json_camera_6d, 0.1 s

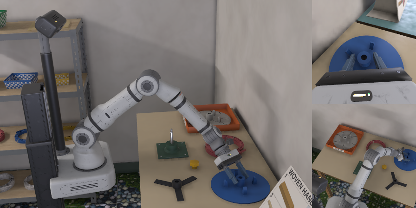R 361 318 1661, 49 79 -36, -81 26 -53, 55. Base. Camera 1002, -4 -92 -40
{"arm": {"position": [0.361, 0.318, 1.661], "rotation": [0.324, -0.550, -0.770, -0.810, 0.259, -0.526], "gripper": 0.055}, "base": [0.000, 0.000, 0.000]}

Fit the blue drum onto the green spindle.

{"arm": {"position": [0.362, 0.321, 1.662], "rotation": [0.322, -0.550, -0.770, -0.810, 0.260, -0.525], "gripper": 0.055}, "base": [0.000, 0.000, 0.000]}
